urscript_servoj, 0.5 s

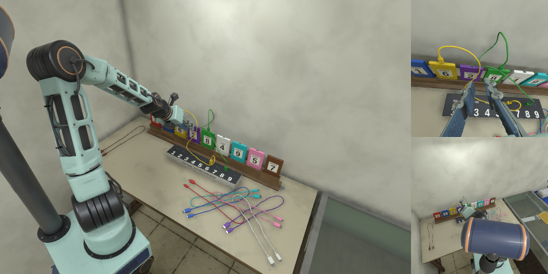R joints -78 24 -53 124 -14 3 15, 542 216 205, 67 5 -74, 42 -85 33, 24. Torso joints 346. Base. Camera -60 -457 865, 57 53 -62, 70 -72 3
servoj([-1.3582, 0.4179, -0.9253, 2.1679, -0.2452, 0.0486, 0.2581])
rq_move(211)
set_torso([0.346])
set_base([0.000, 0.000, 0.0000])

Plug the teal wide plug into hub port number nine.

servoj([-1.3514, 0.4539, -1.0116, 2.2332, -0.4433, 0.0159, 0.0578])
